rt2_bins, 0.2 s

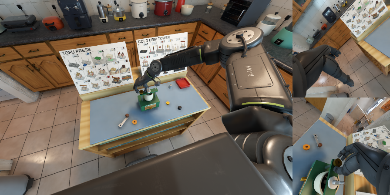R 515 -109 974, 0 -2 -100, 28 96 -2, 29, tips 13 18 104, 21 60 106, 5 59 105, -9 35 49, -18 35 44. L 325 487 1187, 0 0 -100, -100 0 0, 81, tips 13 10 103, 18 -89 104, 3 -89 105, -11 -90 102, -24 -88 86. Base. Head -17 54. Camera 121 -22 1464, 56 -17 -81, -29 -96 0

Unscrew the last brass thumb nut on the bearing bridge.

0 128 129 128 128 128 100 163 128 128 128 128 128 128 129 128 128 128 127 130 128 127 130 128 128 128 128 128 128 0 128 128 128 128 128 128 128 128 128 128 128 128 128 128 128 128 128 128 128 128
